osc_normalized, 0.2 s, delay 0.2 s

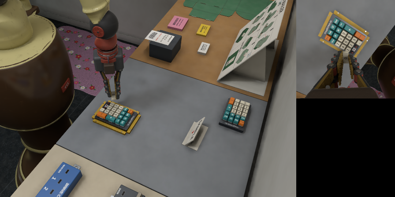R 406 -13 82, 0 0 -100, -92 -40 0, 15. Base. Camera 708 -622 779, -18 65 -74, 96 27 0

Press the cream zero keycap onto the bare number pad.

[-0.035, -0.036, -0.060, -0.009, 0.002, -0.295, 0.85, 0.000, 0.000, 0.000]
